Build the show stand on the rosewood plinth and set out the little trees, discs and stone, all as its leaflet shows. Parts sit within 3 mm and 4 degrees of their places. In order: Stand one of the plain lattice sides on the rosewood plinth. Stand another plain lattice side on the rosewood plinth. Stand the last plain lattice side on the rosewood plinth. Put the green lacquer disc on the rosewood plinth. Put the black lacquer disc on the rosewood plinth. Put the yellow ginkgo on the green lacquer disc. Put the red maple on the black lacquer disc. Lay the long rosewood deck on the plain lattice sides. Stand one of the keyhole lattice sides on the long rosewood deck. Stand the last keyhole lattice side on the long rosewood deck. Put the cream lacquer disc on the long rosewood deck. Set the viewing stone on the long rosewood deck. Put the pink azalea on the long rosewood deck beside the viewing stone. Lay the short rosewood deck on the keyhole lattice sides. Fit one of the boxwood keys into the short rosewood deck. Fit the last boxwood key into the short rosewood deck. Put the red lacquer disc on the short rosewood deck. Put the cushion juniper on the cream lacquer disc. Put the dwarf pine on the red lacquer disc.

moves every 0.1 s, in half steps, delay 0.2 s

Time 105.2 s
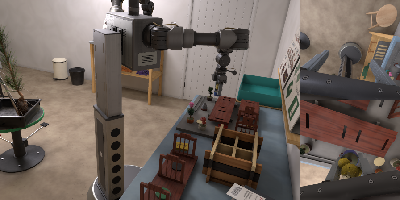C524 R612648607500600500502500400043e608554550 L496585729500600500587500451110e439508751

R519474435498542500500e489466447
R518476440500538500500
R515480447500534500500
R511482456500526500500
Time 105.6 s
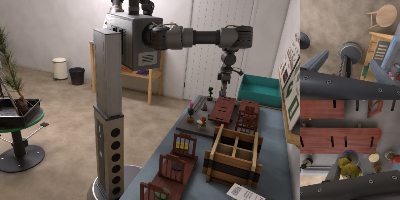C524 R616642593500600500471500404043e606549538 L496585729500600500587500451110e438509751

R507488469500518500500
R505494480500512500500
hold
R501498498
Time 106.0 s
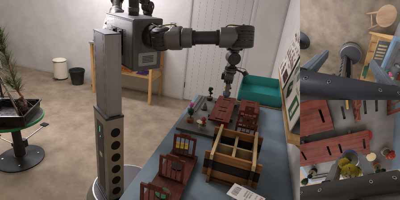C524 R618640586500600500458501409043e604548531 L496585729500600500587500451110e438509751

hold
hold
hold
B500500498
